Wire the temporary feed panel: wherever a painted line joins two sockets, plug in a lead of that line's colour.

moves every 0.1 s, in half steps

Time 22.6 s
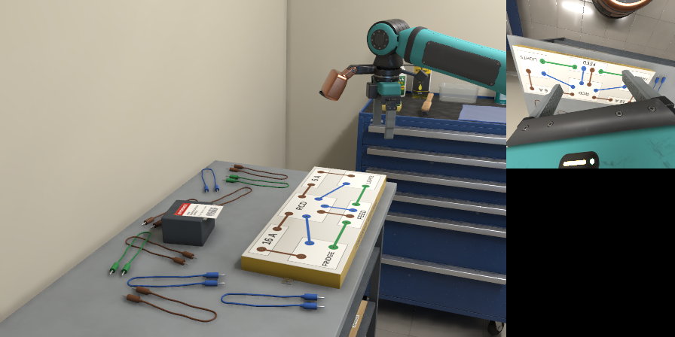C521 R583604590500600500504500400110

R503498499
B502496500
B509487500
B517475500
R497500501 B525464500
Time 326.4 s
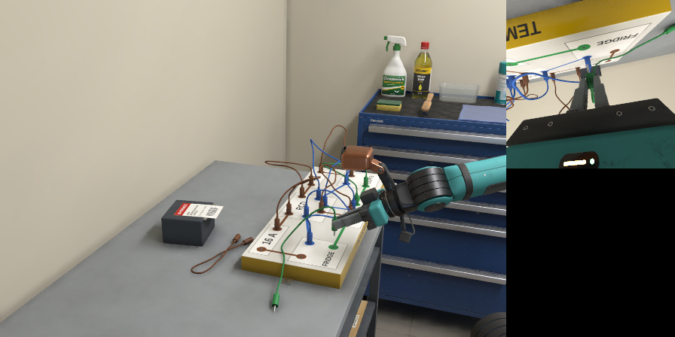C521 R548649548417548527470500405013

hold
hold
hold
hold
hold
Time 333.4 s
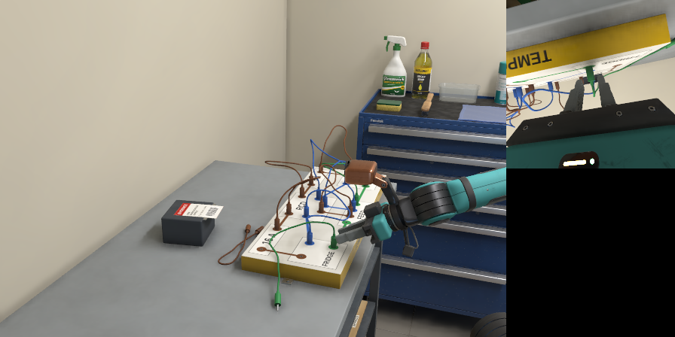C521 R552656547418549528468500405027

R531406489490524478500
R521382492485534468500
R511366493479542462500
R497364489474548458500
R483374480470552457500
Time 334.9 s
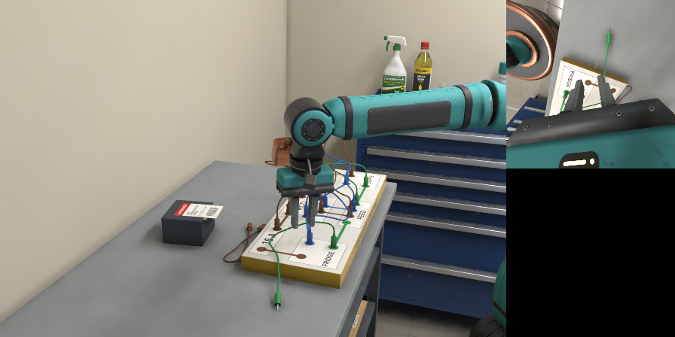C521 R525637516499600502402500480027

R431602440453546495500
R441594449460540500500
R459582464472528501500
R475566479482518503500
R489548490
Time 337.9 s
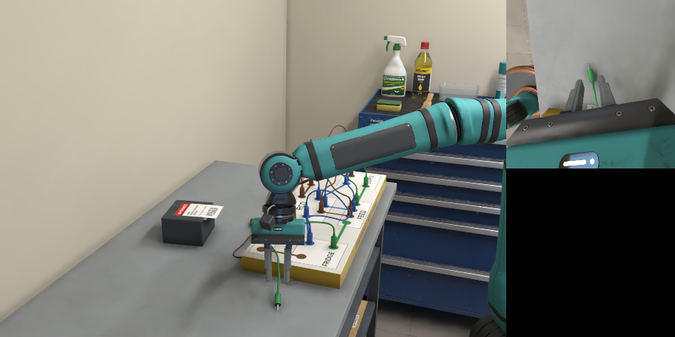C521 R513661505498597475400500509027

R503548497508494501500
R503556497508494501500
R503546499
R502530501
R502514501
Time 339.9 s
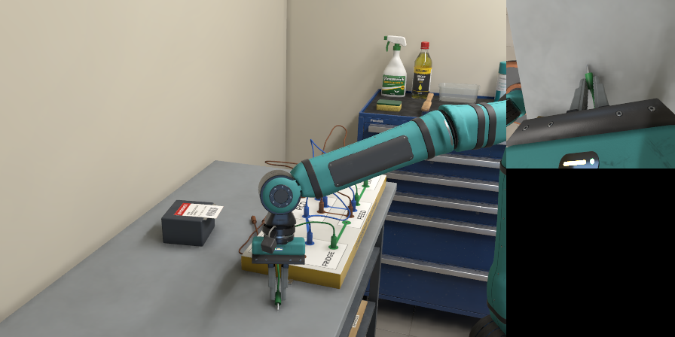C521 R513671505499598480400500505012

R519438525511498499500
R529414539521496499500
R536396552530494499500
R543380562539492498500
R547374570545490498500
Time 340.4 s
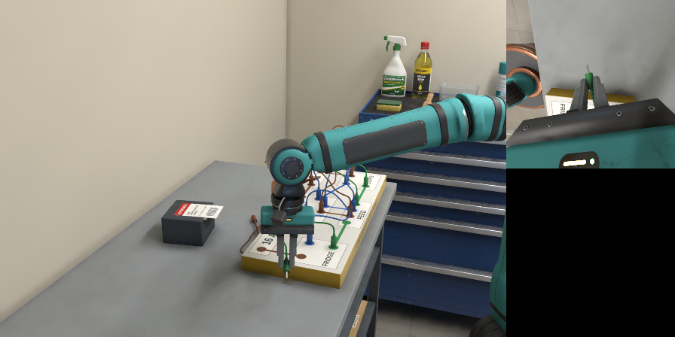C521 R519653513499600496400499502012

R551374576547490498500
R554382581548490501500
R561402591548490501500
R568424602550490502500
R576450615550490502500
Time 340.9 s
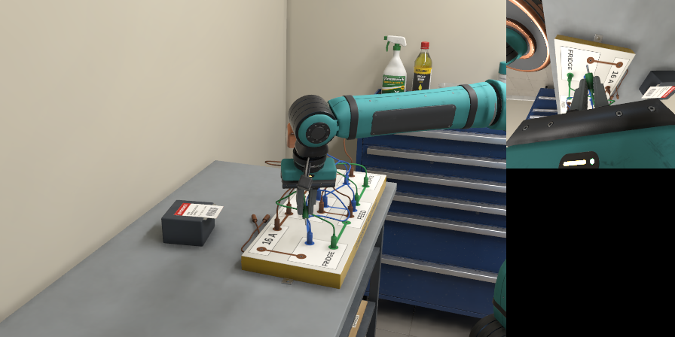C521 R530630532498595530400499494012

R581468625549490504500
R586482631549490504500
R587488634549490505500
R586502631549490505500
R582516623549490505500
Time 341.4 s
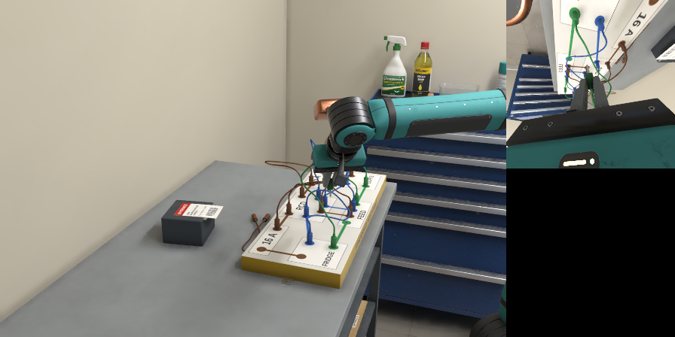C521 R547626559491579561401499486012

R575542613549490505500
R564564599546492507500
R552580580540492507500
R538586559532494506500
R524580535520494504500
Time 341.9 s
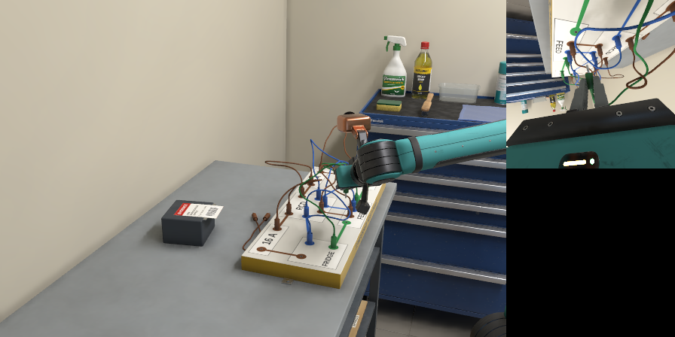C521 R560639580484556581402500480012

R515566520
R506544506
R503528503500500500500
R502514501
hold
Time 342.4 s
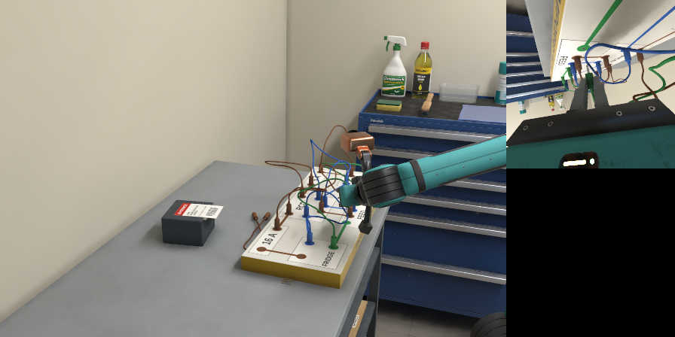C521 R561649582482552583402500479012

hold
hold
hold
hold
hold
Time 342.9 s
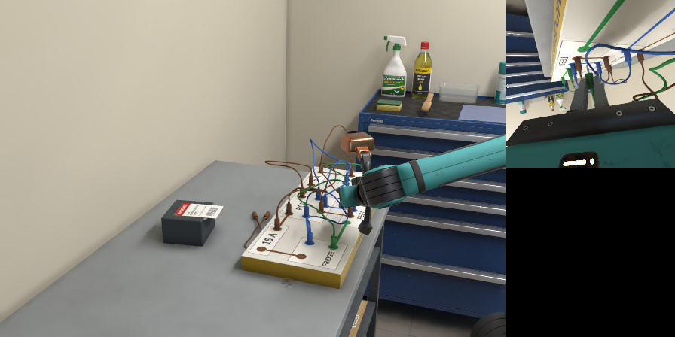C521 R561649582482552583402500479012

hold
hold
hold
hold
hold
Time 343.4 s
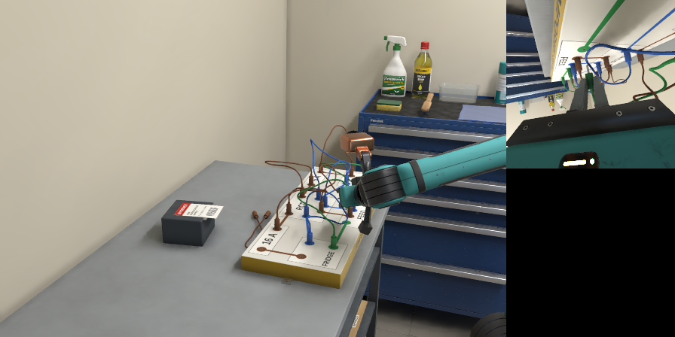C521 R561649582482552583402500479012

hold
R503508499502500501500
R503518499
R502528501
R500532500
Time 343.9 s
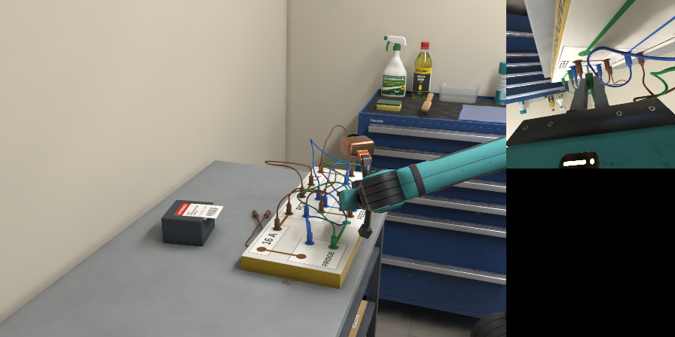C521 R561652582482551584402500479012

R500528500
R500524500
R502516501
R504512499
hold
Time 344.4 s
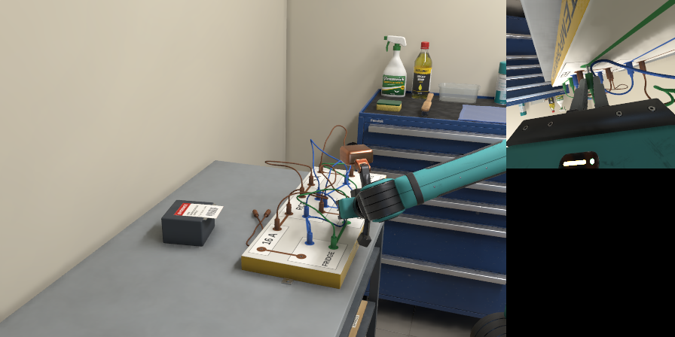C521 R561657582482551584402500479012

hold
hold
hold
hold
R502504501
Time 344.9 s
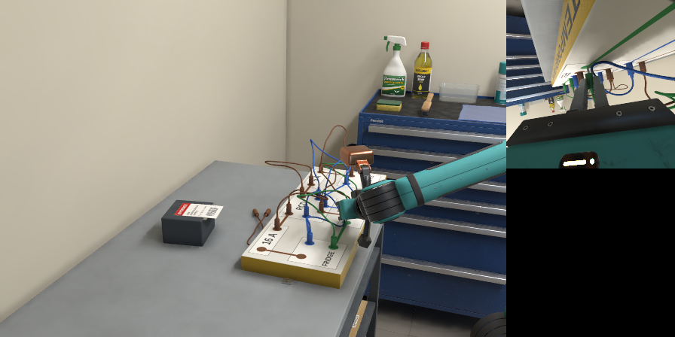C521 R561657582481551584402499479012

R502510501
R502520501
R502528501
R502528501
R502528501
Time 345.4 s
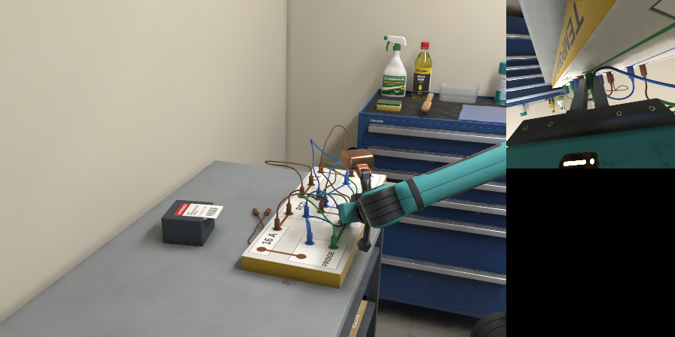C521 R561660582481550585402499479012

hold
R502520501
hold
hold
hold
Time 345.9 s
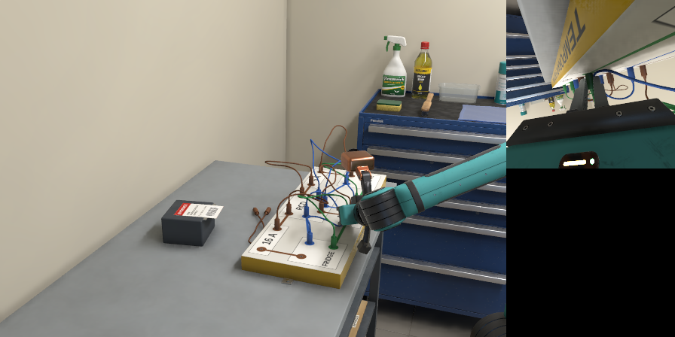C521 R561660582481549585402499479012

hold
hold
hold
R502508501
R502496501495500496515
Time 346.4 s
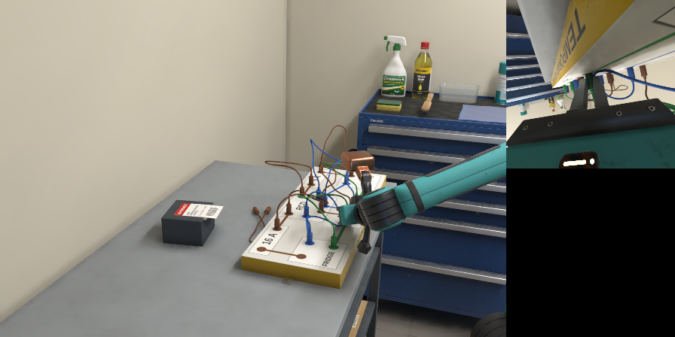C521 R561660582481549585402499479012

R502494501
hold
hold
hold
hold
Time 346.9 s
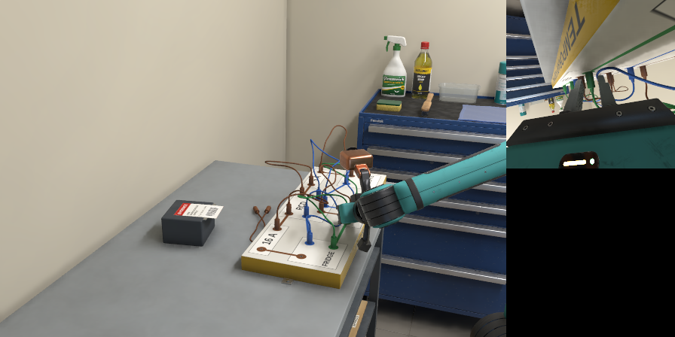C521 R561660582482551584402500479027

hold
hold
hold
hold
hold
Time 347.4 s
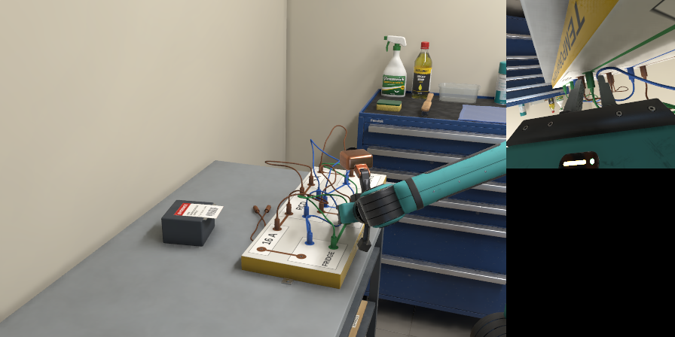C521 R561660582482551584402500479027

hold
hold
hold
hold
hold
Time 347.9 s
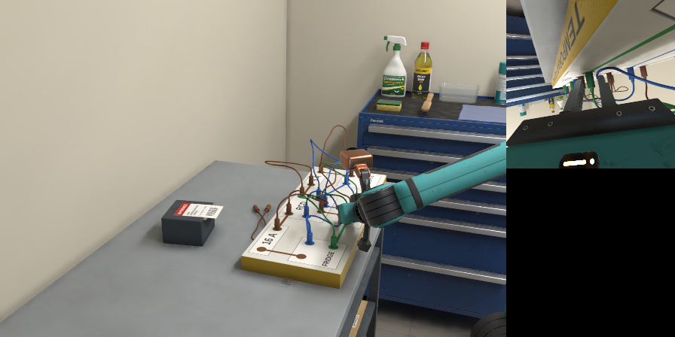C521 R561660582482551584402500479027

hold
hold
hold
hold
hold
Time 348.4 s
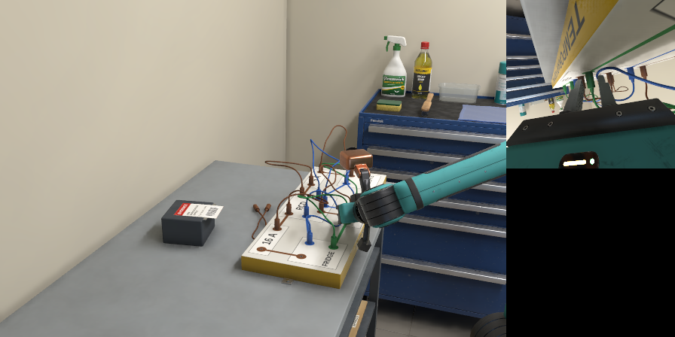C521 R561660582482551584402500479027

hold
hold
hold
hold
hold
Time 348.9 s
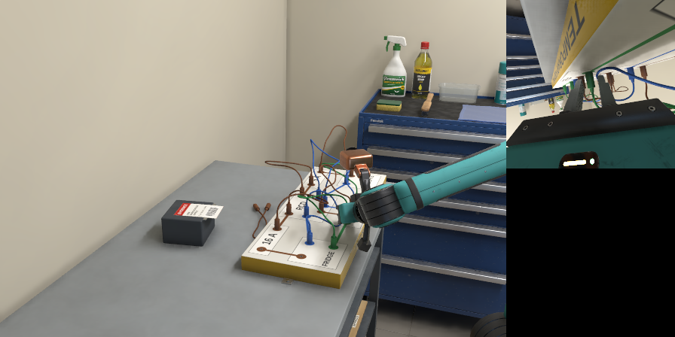C521 R561660582482551584402500479027

hold
hold
hold
hold
hold
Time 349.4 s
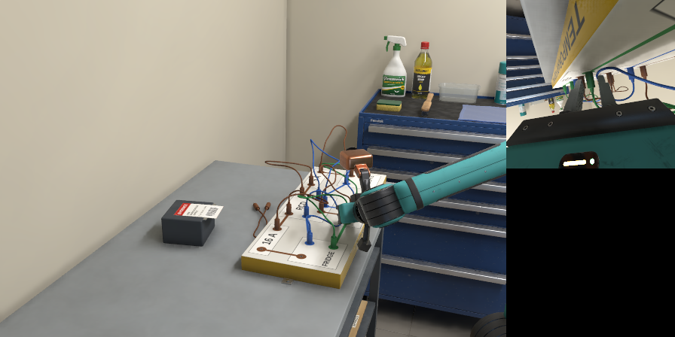C521 R561660582482551584402500479027

hold
hold
hold
hold
hold
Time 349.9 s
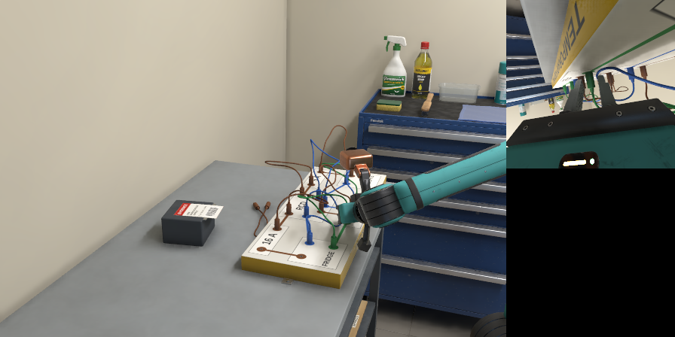C521 R561660582482551584402500479027

hold
hold
hold
hold
hold
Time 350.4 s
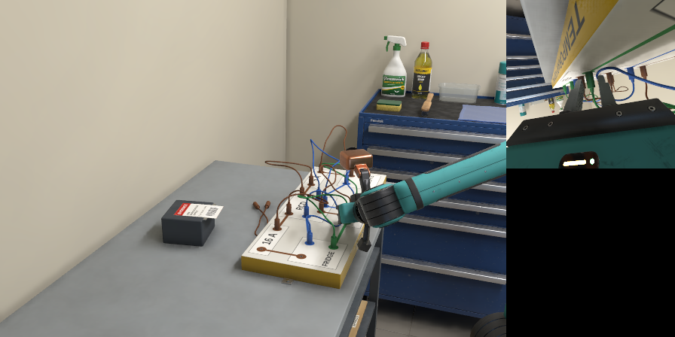C521 R561660582482551584402500479027

hold
hold
hold
hold
hold
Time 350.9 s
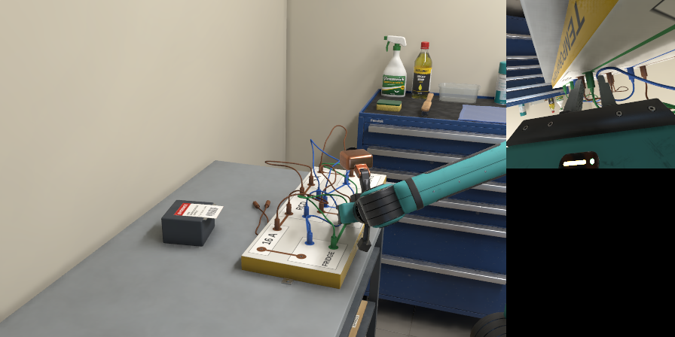C521 R561660582482551584402500479027

hold
hold
hold
hold
hold
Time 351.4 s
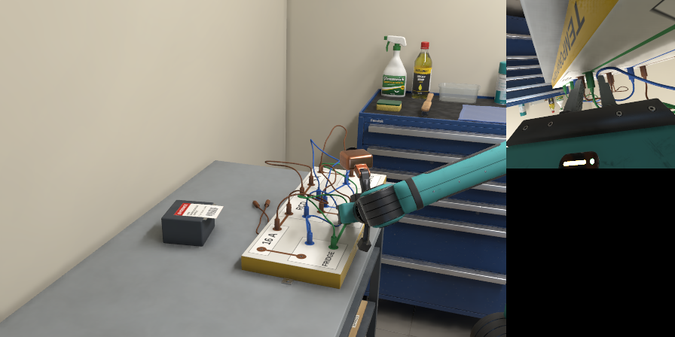C521 R561660582482551584402500479027

hold
hold
hold
hold
hold
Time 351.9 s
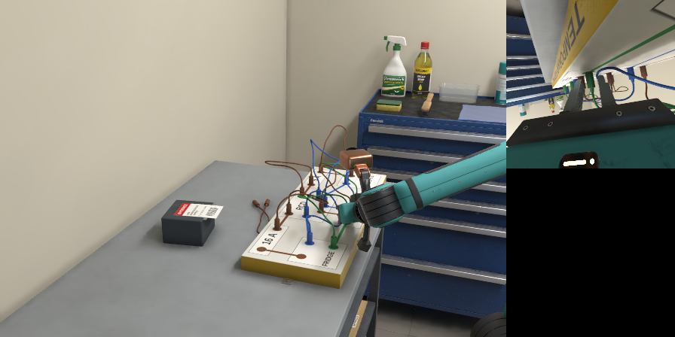C521 R561660582482551584402500479027

hold
hold
hold
hold
hold
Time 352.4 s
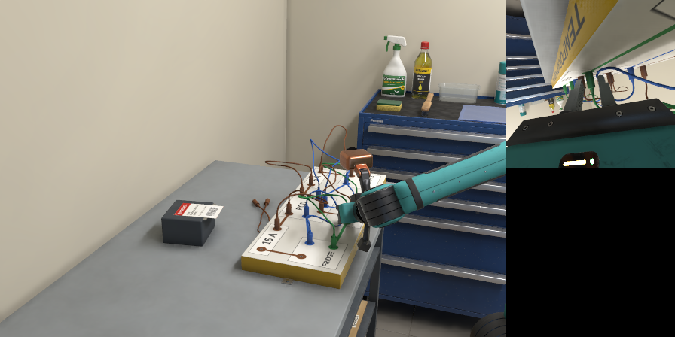C521 R561660582482551584402500479027

hold
hold
hold
hold
hold
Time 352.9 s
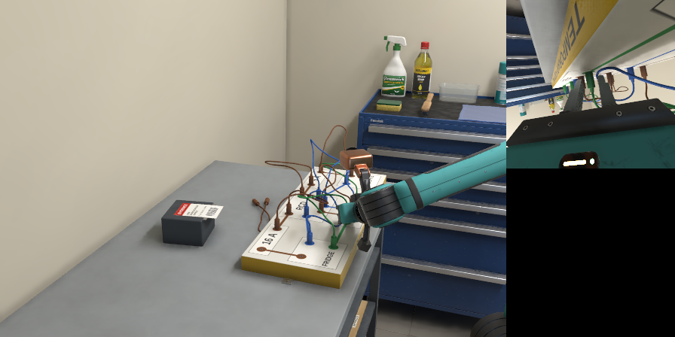C521 R561660582482551584402500479027

hold
hold
hold
hold
hold
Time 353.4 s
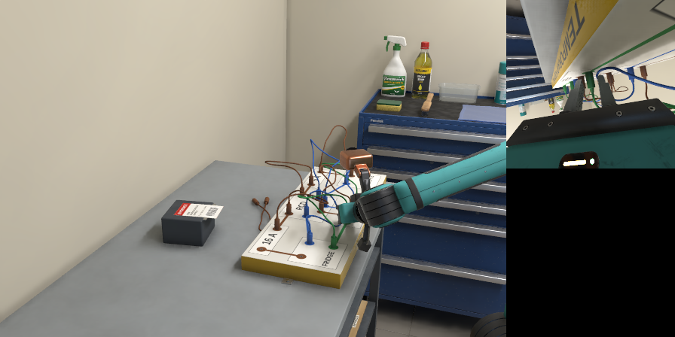C521 R561660582482551584402500479027

hold
hold
hold
hold
hold
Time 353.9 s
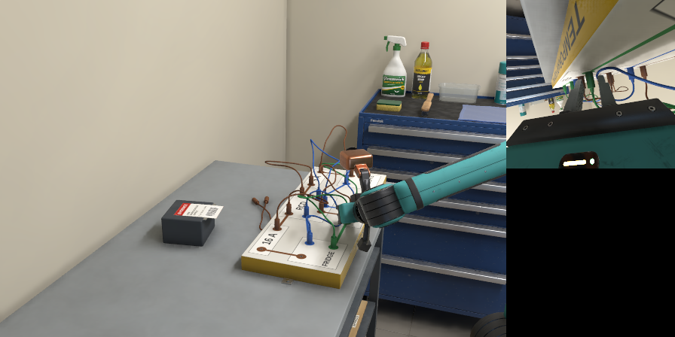C521 R561660582482551584402500479027

hold
hold
hold
hold
hold
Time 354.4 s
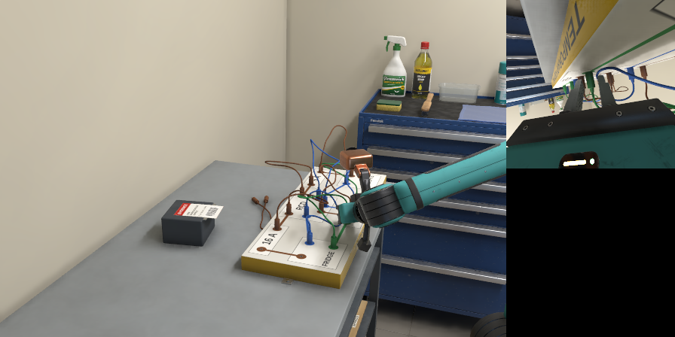C521 R561660582482551584402500479027

hold
hold
hold
hold
hold
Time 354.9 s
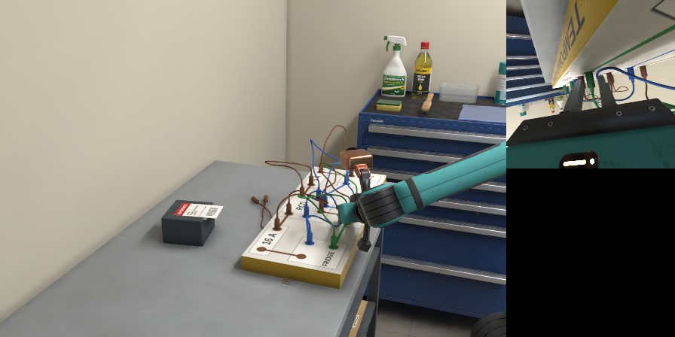C521 R561660582482551584402500479027

hold
hold
hold
hold
hold
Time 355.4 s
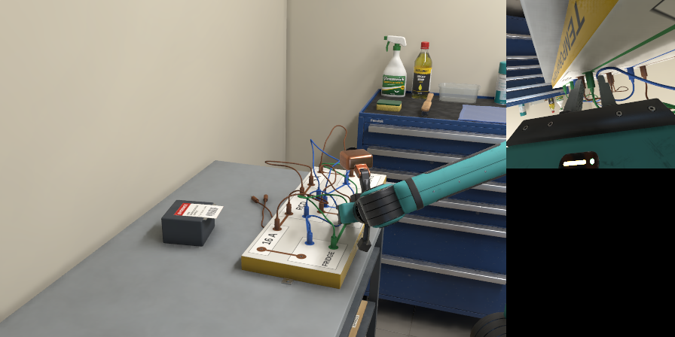C521 R561660582482551584402500479027

hold
hold
hold
hold
hold
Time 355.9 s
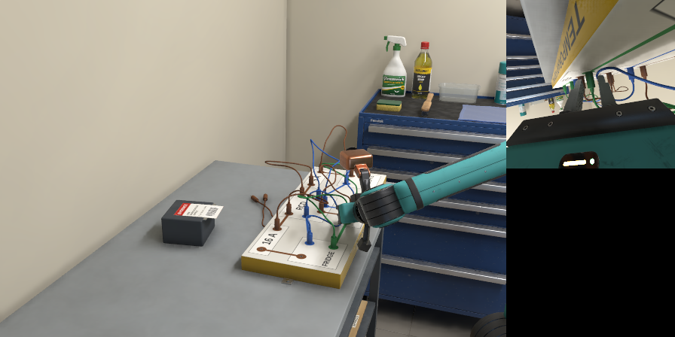C521 R561660582482551584402500479027

hold
hold
hold
hold
hold
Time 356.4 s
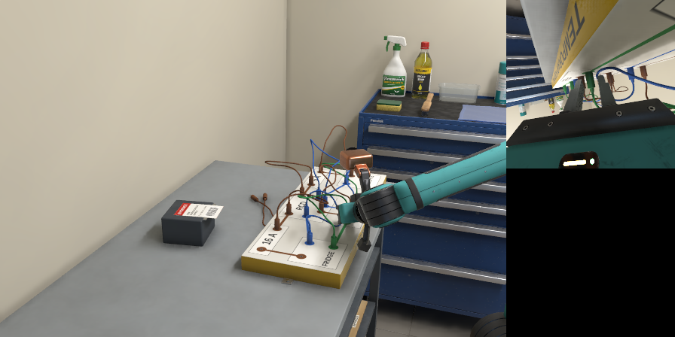C521 R561660582482551584402500479027

hold
hold
hold
hold
hold
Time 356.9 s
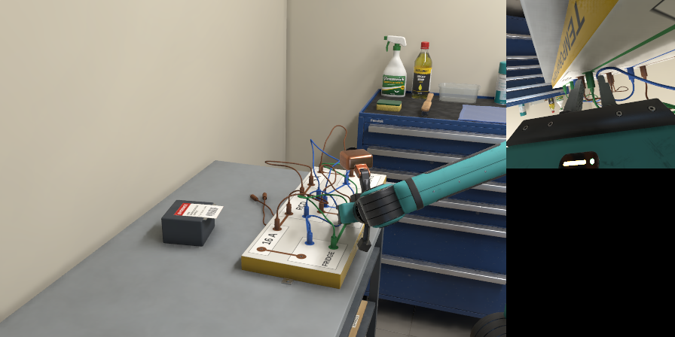C521 R561660582482551584402500479027

hold
hold
hold
hold
hold
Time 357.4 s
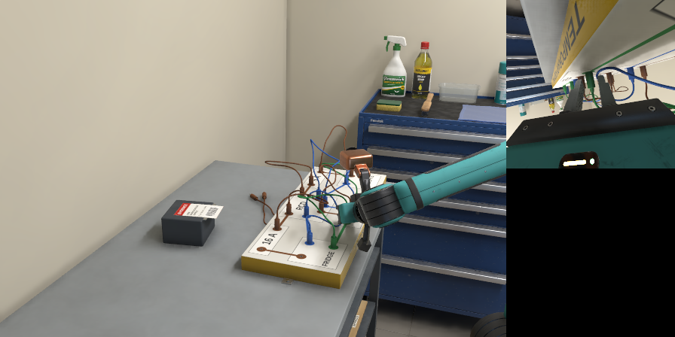C521 R561660582482551584402500479027

hold
hold
hold
hold
hold
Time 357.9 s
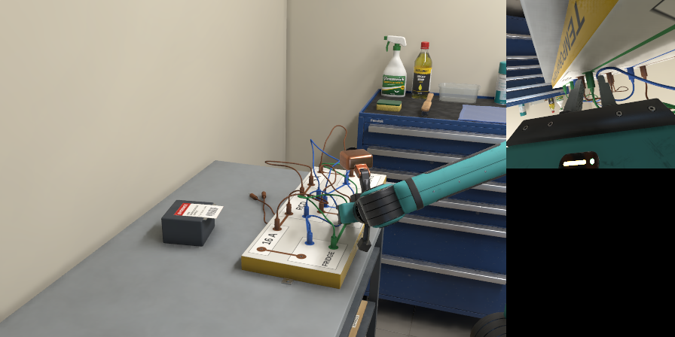C521 R561660582482551584402500479027

hold
hold
hold
hold
hold
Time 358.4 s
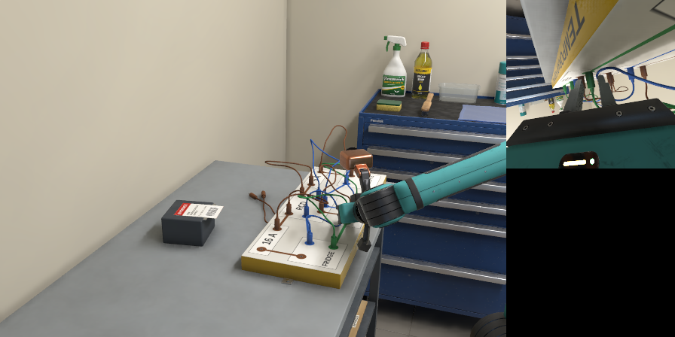C521 R561660582482551584402500479027

hold
hold
hold
hold
hold
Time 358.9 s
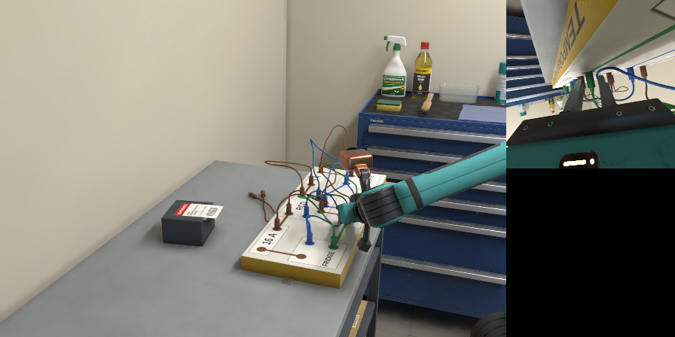C521 R561660582482551584402500479027

hold
hold
hold
hold
hold
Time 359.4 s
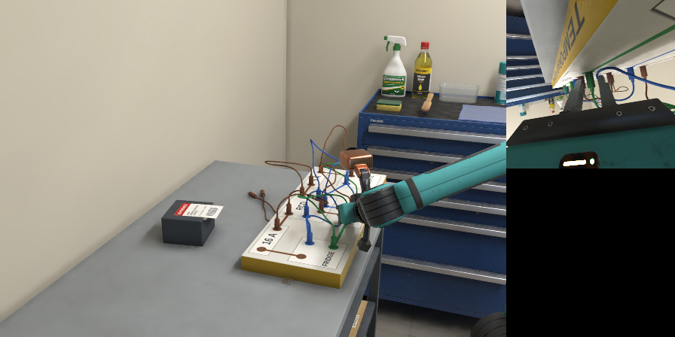C521 R561660582482551584402500479027

hold
hold
hold
hold
hold
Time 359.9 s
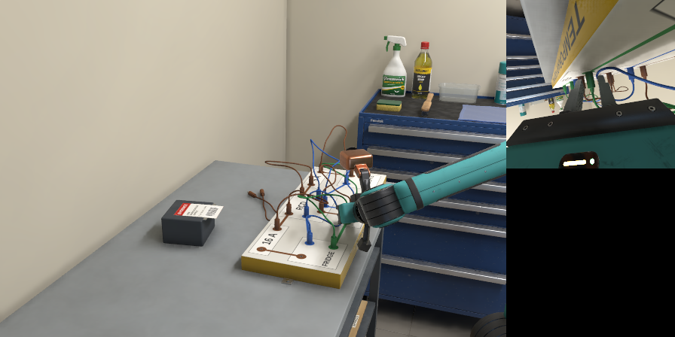C521 R561660582482551584402500479027

hold
hold
hold
hold
hold
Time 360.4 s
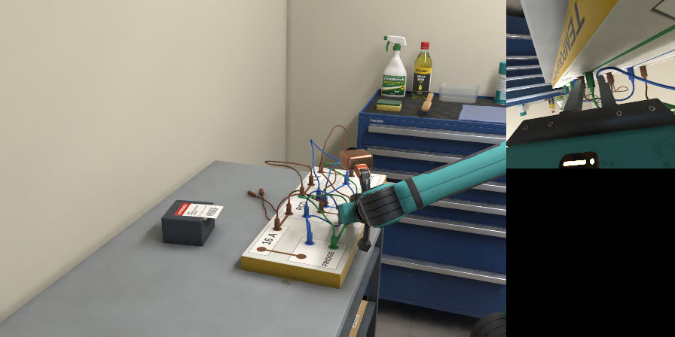C521 R561660582482551584402500479027

hold
hold
hold
hold
hold
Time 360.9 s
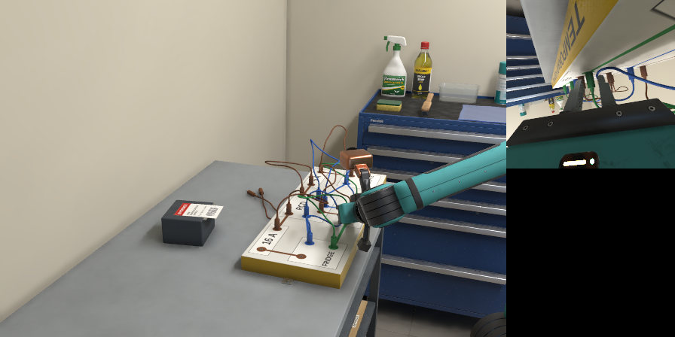C521 R561660582482551584402500479027

hold
hold
hold
hold
hold
